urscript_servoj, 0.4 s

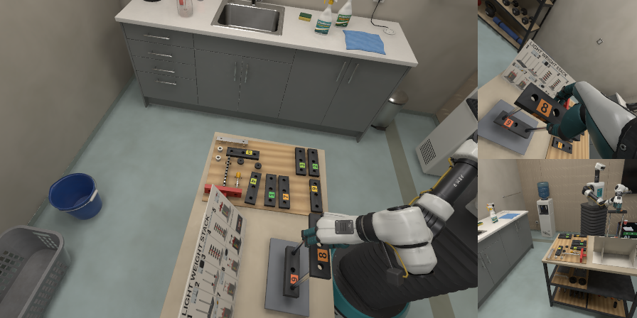R joints 59 -11 74 -38 -103 28, 616 -226 388, -3 -9 -100, 76 -64 3, 43, tips 15 17 124, 24 76 126, 7 76 125, -10 43 56, -22 42 51. Torso joints 410. Base. Camera 956 -175 1048, -36 -48 -80, -85 51 7
servoj([1.0225, -0.1954, 1.2957, -0.6671, -1.8003, 0.4846])
rq_move(140)
set_thumb([0.015, 0.017, 0.124])
set_index([0.024, 0.076, 0.126])
set_middle([0.007, 0.076, 0.125])
set_ring([-0.010, 0.043, 0.056])
set_little([-0.022, 0.042, 0.051])
set_torso([0.410])
set_base([0.000, 0.000, 0.0000])

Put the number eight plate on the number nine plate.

servoj([0.9834, -0.1986, 1.3005, -0.6708, -1.7731, 0.5031])
rq_move(178)
set_thumb([0.018, 0.049, 0.115])
set_index([0.022, 0.059, 0.121])
set_middle([0.006, 0.060, 0.120])
set_ring([-0.011, 0.043, 0.056])
set_little([-0.021, 0.042, 0.051])
set_base([0.000, 0.000, 0.0002])
